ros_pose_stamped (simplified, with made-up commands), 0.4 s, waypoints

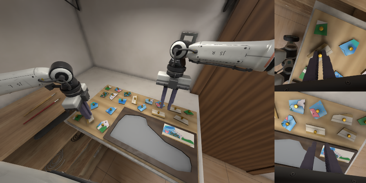R 469 -45 110, -20 2 -98, -7 -100 0, 24. L 359 341 50, 0 0 -100, 94 34 0, 11. Base. Camera 151 21 470, 72 18 -67, 24 -97 0
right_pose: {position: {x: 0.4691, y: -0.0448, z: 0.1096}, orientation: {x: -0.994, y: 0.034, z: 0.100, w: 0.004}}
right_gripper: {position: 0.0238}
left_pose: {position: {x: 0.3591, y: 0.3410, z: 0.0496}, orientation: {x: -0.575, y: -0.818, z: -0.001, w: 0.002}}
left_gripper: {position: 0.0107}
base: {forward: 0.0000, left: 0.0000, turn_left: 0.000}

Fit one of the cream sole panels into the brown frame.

right_pose: {position: {x: 0.5016, y: -0.0368, z: 0.0906}, orientation: {x: -0.957, y: 0.285, z: 0.060, w: 0.019}}
left_pose: {position: {x: 0.3475, y: 0.2967, z: 0.0771}, orientation: {x: -0.518, y: -0.855, z: -0.002, w: 0.001}}
left_gripper: {position: 0.0000}
